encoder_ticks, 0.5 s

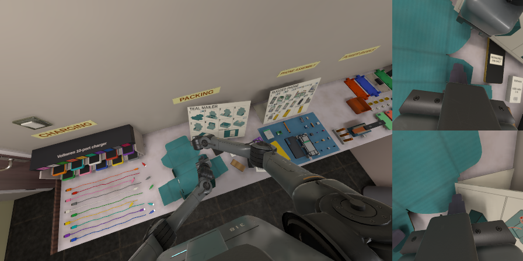R joints 30 17 -73 59 -21 -47 6, 476 -115 887, 33 -5 -94, 93 -14 34, 0. L joints 4 -8 -67 54 32 -33 50, 342 -116 892, 56 -17 -81, 6 -97 24, 0. Torso joints 741. Base. Head -20 69. Camera 212 -19 1848, 34 -12 -93, -34 -94 0
2389,2241,1220,2723,1812,1511,2112,0,2089,1961,1289,2660,2412,1670,2616,0,741,0,0,2048,1820,2830

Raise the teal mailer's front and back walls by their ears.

2391,2240,1218,2718,1817,1516,2109,0,2092,1960,1291,2659,2410,1668,2615,0,740,0,0,2048,1819,2830
